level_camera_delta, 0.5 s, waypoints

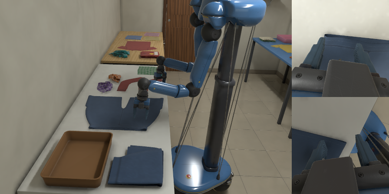R 132 851 1878, 0 100 0, 91 0 42, 63. L -21 816 1333, -9 100 -2, -99 -8 8, 64. Base. Camera 950, 1 45 89, 100 -2 0

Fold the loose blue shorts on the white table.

R504517458500538500495 L513538529501498494494
